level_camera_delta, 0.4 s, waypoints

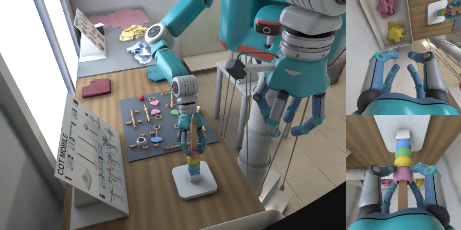R 34 609 576, 9 85 -52, 80 -37 -47, 40, tips 0 -27 123, 27 0 122, 0 26 122, -27 0 123. L 165 276 313, 0 100 0, -73 0 68, 30, tips 0 22 123, 22 0 123, 0 -22 123, -22 0 123. Base. Camera 771, -4 62 78, 100 6 0

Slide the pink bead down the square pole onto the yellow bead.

R500501500500500500496t500501500i499500500m500499500r501500500 L500500500500500500501i500500500m500500500r500500500 B500500500
